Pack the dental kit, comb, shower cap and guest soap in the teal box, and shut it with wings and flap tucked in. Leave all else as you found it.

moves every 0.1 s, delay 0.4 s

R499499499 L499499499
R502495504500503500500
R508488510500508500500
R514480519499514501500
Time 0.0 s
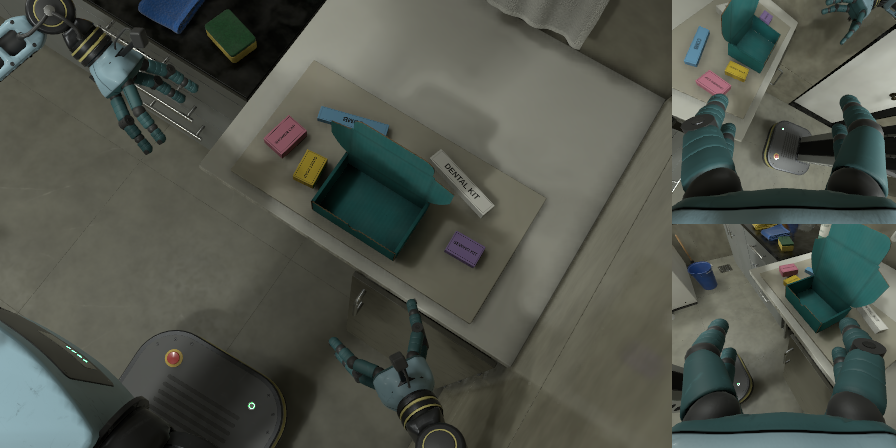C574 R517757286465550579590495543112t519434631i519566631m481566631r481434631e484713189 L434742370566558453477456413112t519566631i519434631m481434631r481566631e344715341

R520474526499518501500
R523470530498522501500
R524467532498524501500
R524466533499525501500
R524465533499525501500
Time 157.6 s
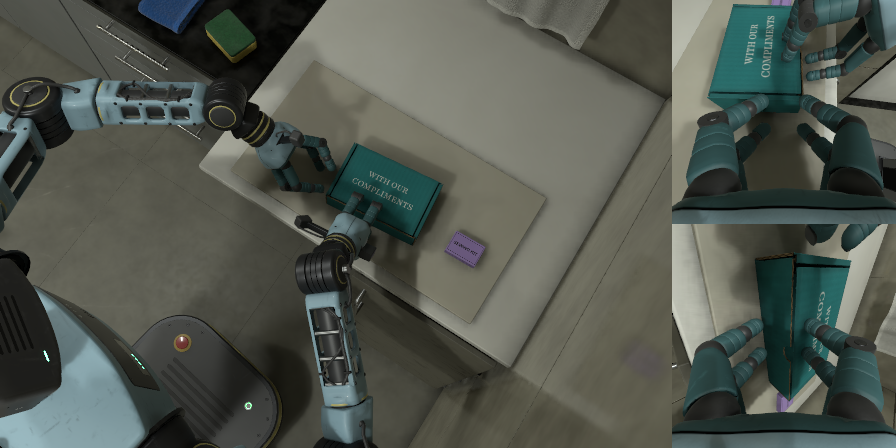C574 R513792344532571563532429563041t518471631i519528631m481528631r481472631e504774236 L492787361569565467457500410031t518523631i519476631m481476632r481523631e378750374

hold
R499492497t500489500i500512500m500512500r500489500 L493494501t500511500i500490500m500490499r500511500
R497482495t500486500i500518499m500518500r500485500 L485488503t500520500i500481500m500480499r500520500
R496470493i500515499m500515500 L476481504
R494460491i500506500m500507500r500493500 L469476503m500489500
R494452489i500501500m500501500 L462471501
R494446489i500499500 L457467499
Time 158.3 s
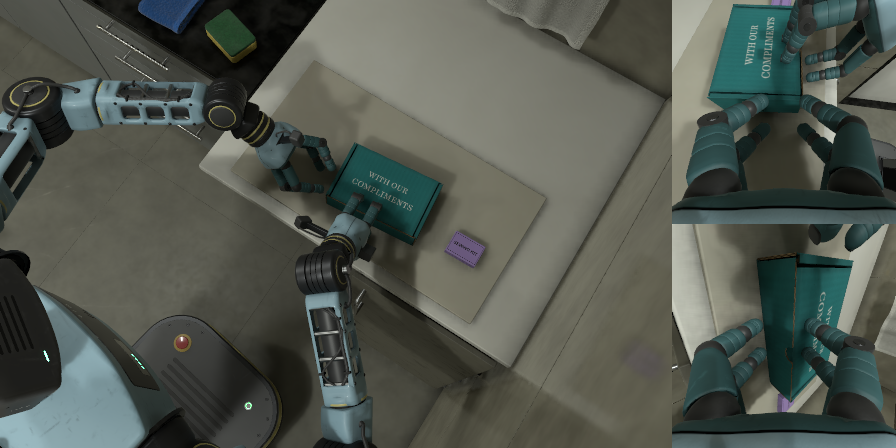C574 R513791343532571563532429563053t518465631i519534632m481534631r481467631e505774236 L492787362569565467457500410041t518529631i519472631m481472631r481528631e376750375

R494445489 L455465498
R494447489 L456467497
R495456491 L463472497
R496467493e508486511 L472479497
R498480495 L482487498
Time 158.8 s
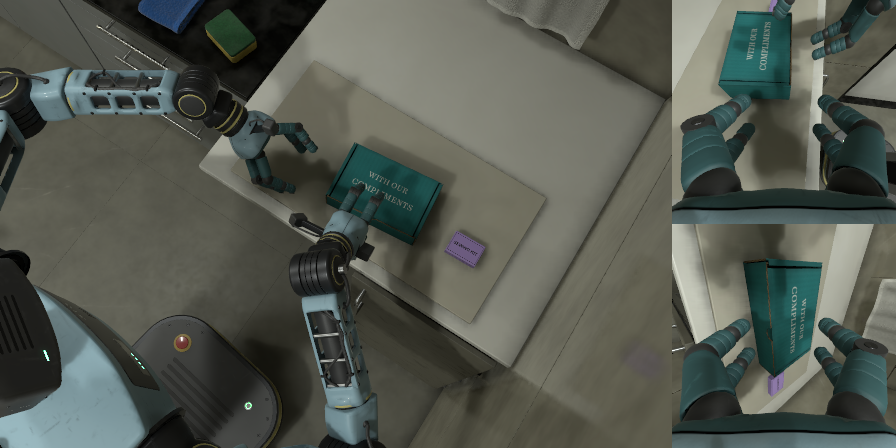C574 R511775340532571563532429563070t518457631i519543631m481544631r481457631e508769239 L478777363569564467457500410069t518543631i519458631m481457631r481543631e362745377

R499489497
hold
hold
hold
hold
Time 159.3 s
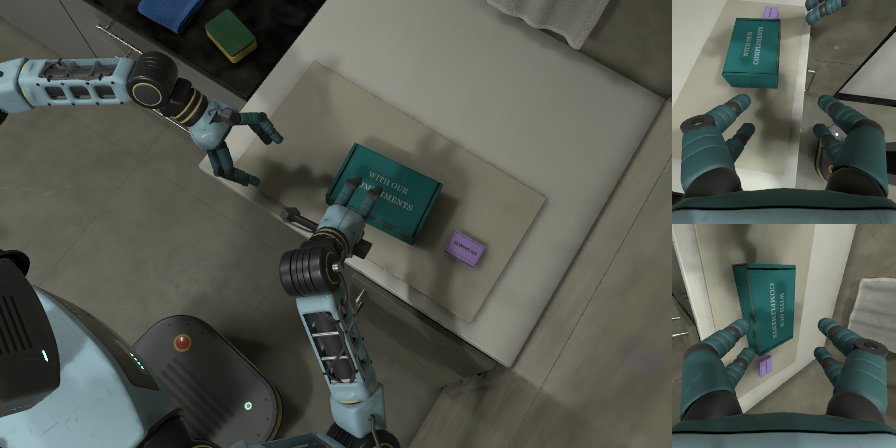C574 R509760337532571563532429563070t518457631i519543631m481544631r481457631e511765242 L466768362569564467457500410069t518543631i519458631m481457631r481543631e352741376

hold
hold
hold
hold
hold
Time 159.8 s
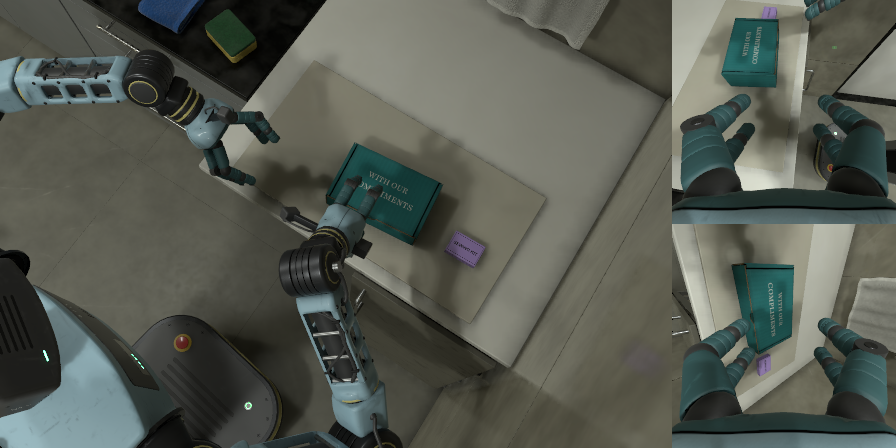C574 R509760337532571563532429563070t518457631i519543631m481544631r481457631e511765242 L466767362569564467457500410069t518543631i519458631m481457631r481543631e352741376

hold
hold
hold
hold
hold
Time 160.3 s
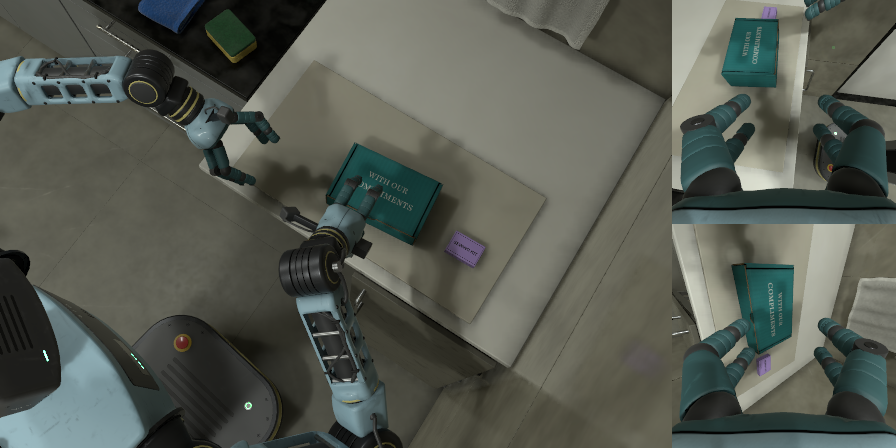C574 R509760337532571563532429563070t518457631i519543631m481544631r481457631e511765243 L466767362569564467457500410069t518543631i519458631m481457631r481543631e352741376

done
